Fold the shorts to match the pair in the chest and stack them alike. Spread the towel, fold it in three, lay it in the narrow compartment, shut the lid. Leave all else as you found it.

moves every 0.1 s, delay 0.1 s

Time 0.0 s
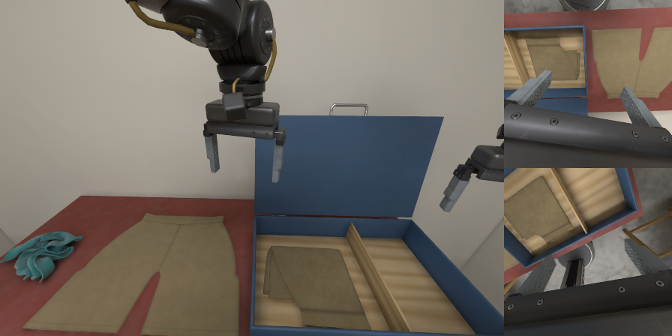C529 R612564322499600500596501471110e617492259 L497546330500600500404500529110e445467281 E517529

hold
E505510
E517535
E531565
E540585
E538582
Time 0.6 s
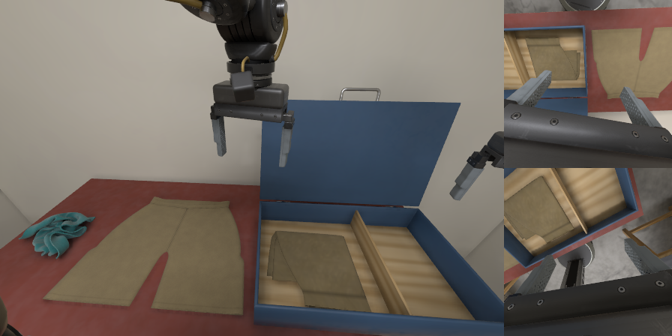C537 R619561315499600500593501464110e619489252 L505543332500600500407500536110e449463286 E521538

E527557
hold
hold
hold
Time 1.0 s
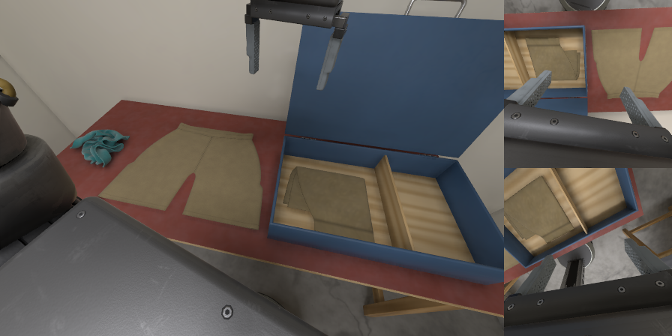C551 R628556304499600500589501454110e620484242 L516538334500600500412500547110e456459295 E528552

hold
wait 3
B500500503
B500500509
B500500517
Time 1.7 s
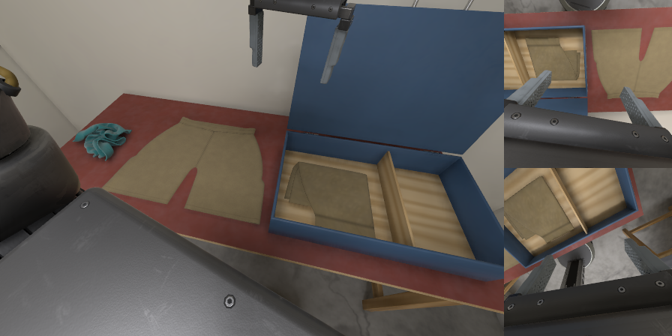C551 R628556304499600500588501453110e620484242 L517538334500600500412500547110e456459295 E528552

B500500524
L498500501 B500500531
R498500501 B500500537
R499500501 B500500543
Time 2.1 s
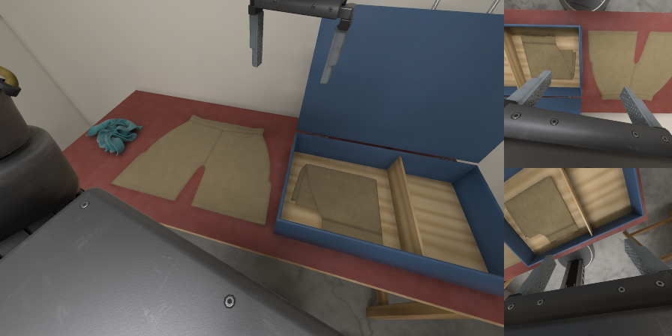C551 R628556304499600500588501453110e620484243 L517538334500600500412500547110e455459294 E528552

B500500549
R499499501 L499500500 B500500555
B500500561
B500500565
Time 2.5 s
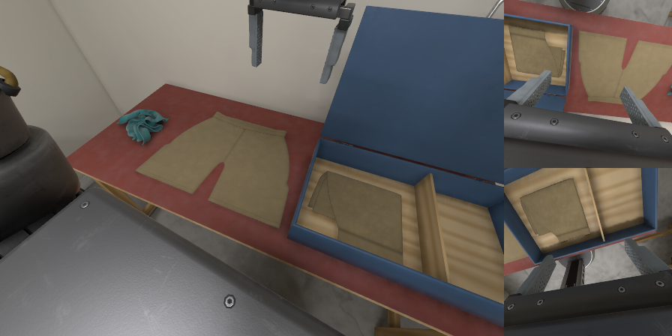C551 R628556304499600500588501453110e620484245 L516538334500600500412500547110e454459294 E528552

B500500570
B500500574
R500500500 B500500579
B500500582
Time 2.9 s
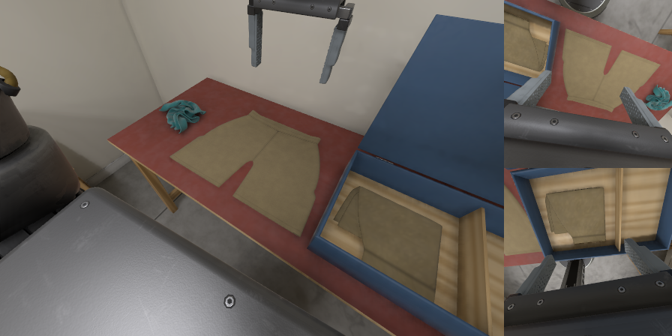C551 R628556305499600500588501453110e619484245 L516538334500600500412500547110e453459294 E528552

B500500585
L498500500 B500500587
B500500589
B500500590
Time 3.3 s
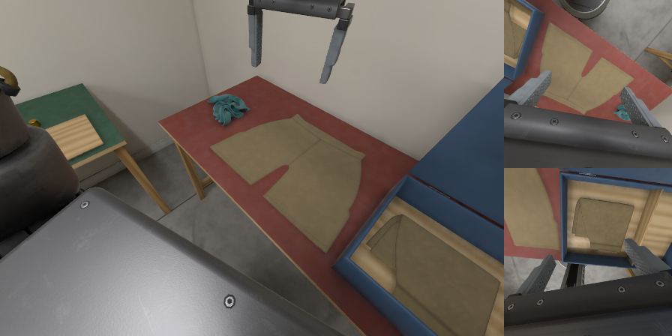C551 R628556305499600500588501453110e619484246 L516538334500600500412500547110e453459294 E528552

R499499500 B500500591
B500500592
B500500591
B500500591
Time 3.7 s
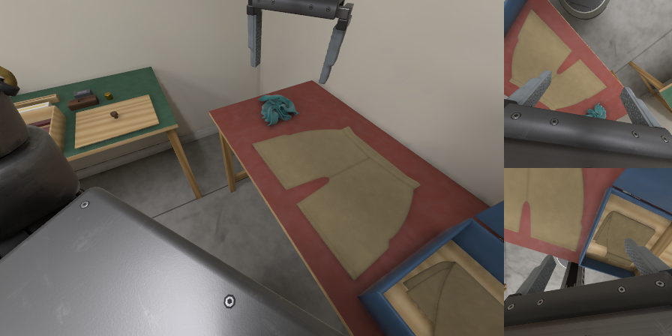C551 R628556305499600500588501453110e619484246 L516538334500600500412500547110e453459294 E528552

B500500588
B500500585
B500500584
R500500499 B500500581
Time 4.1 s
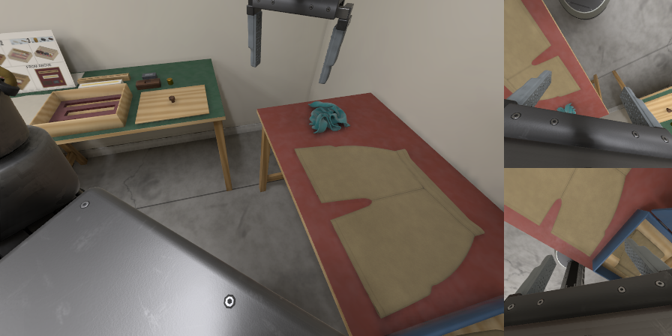C551 R628556305499600500588500453110e619484246 L516538334500600500412500547110e453459294 E528552

B500500578
B500500573
B500500569
L501499499 B500500564
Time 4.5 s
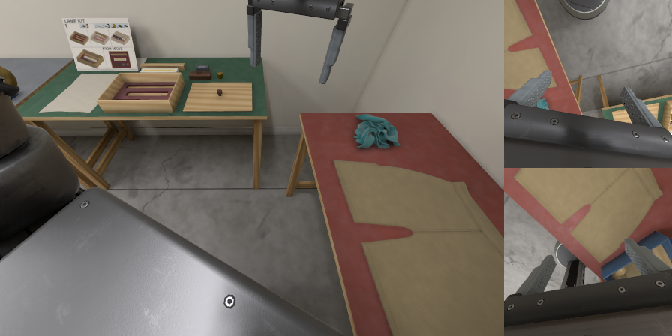C551 R628556305499600500588500453110e620484245 L516538334500600500412500547110e454459294 E528552

B500500559
R500500499 B500500553
B500500547
R501500498 B500500541
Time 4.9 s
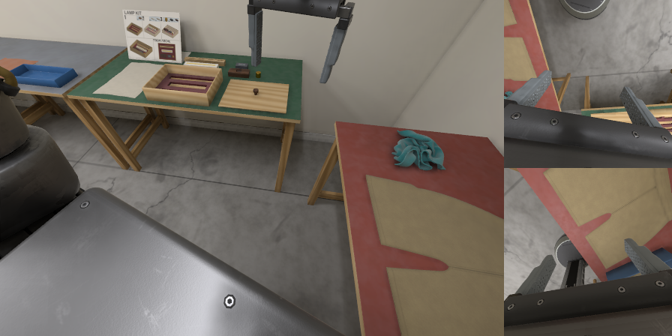C551 R628556305499600500588500453110e620484244 L516538334500600500412500547110e455459294 E528552

B500500534
L501500499 B500500528
B500500521
B500500514
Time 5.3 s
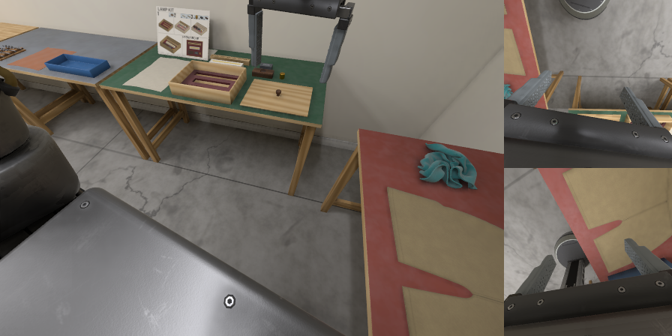C551 R628556304499600500588500453110e620484242 L517538334500600500412500547110e455459295 E528552

R501500499 L501500500
hold
hold
hold
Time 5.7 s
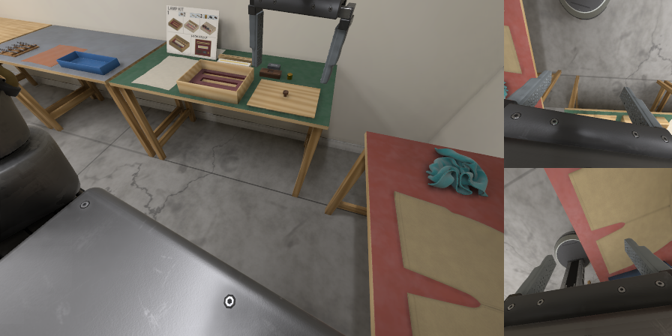C551 R628556304499600500588500453110e621484241 L517538334500600500412500547110e456459295 E528552

hold
hold
B501500500
B506500500
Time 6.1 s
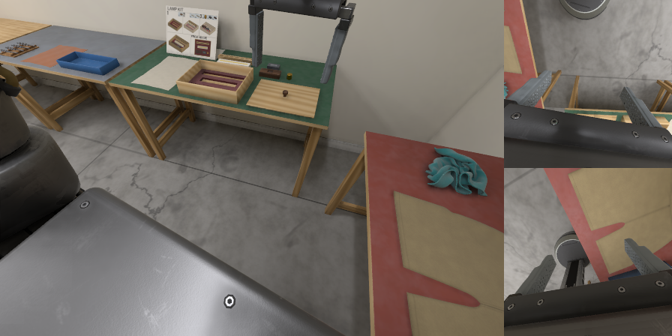C551 R628556304499600500588500453110e621484242 L517538334500600500412500547110e456459295 E528552

B514500500
B525500500
B534500500
B543500500
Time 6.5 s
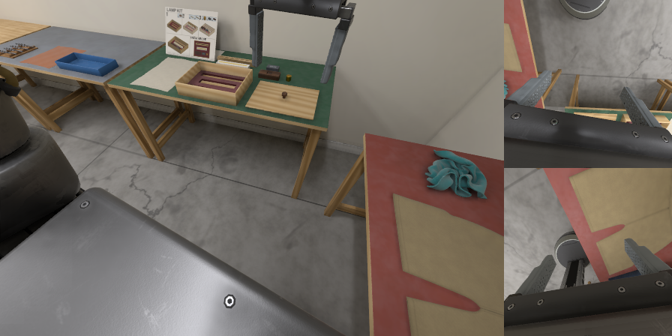C551 R628556304500600500588501453110e622484245 L517538334500600500412500547110e458459298 E528552

B550500500
B557500500
B563500499
B568500499
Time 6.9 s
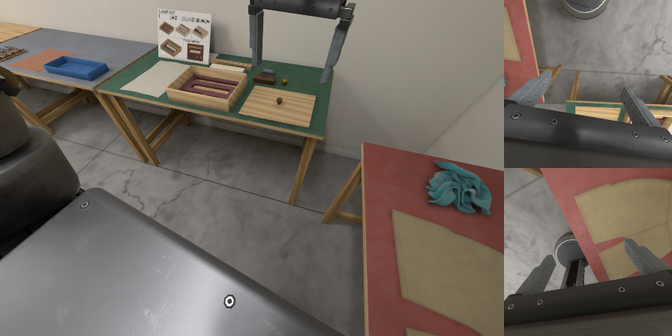C551 R628556304499600500588501453110e622484245 L517538334500600500412500547110e458459298 E528552

B571500499
B574500500
B574500500
B575500500
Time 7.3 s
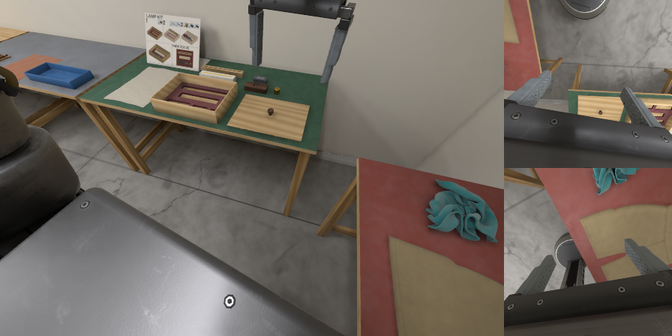C551 R628556304499600500588501453110e622484245 L517538334500600500412500547110e458459299 E528552

B571500500
B569500499
B564500499
B559500499
